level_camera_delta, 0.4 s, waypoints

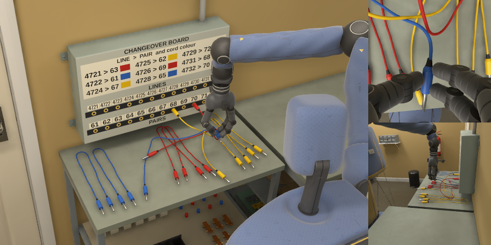R 165 1183 1535, 2 100 -4, 96 0 29, 8, tips 0 -18 176, 15 12 177, -15 11 178. Base. Camera 1312, 2 60 80, 100 -3 0

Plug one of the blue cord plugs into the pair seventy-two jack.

R503464538501571500492t500513495i500491496m500490496 B500500500
